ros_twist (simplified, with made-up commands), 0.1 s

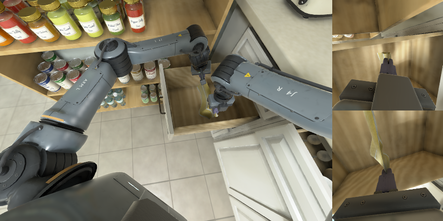R 515 -79 656, -1 -21 -98, 59 -79 17, 2. L 687 68 645, 39 -21 -90, 34 -87 35, 2. Base. Head 31 69. Camera 208 29 1184, 31 19 -93, 52 -85 0

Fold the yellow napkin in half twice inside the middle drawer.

right_twist: {linear: {x: -0.011, y: 0.006, z: 0.046}, angular: {x: 0.05, y: 0.05, z: -0.03}}
right_gripper: {position: 0.000}
left_twist: {linear: {x: 0.001, y: 0.002, z: 0.023}, angular: {x: -0.02, y: 0.02, z: 0.06}}
left_gripper: {position: 0.000}
cmd_vel: {linear: {x: 0.000, y: 0.000}, angular: {z: 0.00}}
head: {pan: 0.00, tilt: 0.00}
